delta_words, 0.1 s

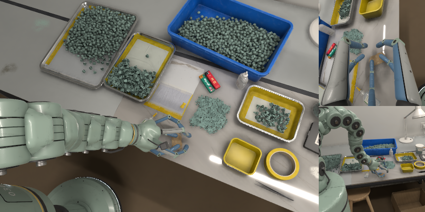R 12 779 194, 67 73 11, -72 68 -12, 50, tips 0 -31 191, 30 -10 191, 18 25 191, -18 25 191, -29 -10 192. Camera 808, -8 92 38, 100 8 0

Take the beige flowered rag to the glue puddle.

R left 5 down 1 near 1 tipaway 0 open 4i500500500m502503500r498503501l500500500
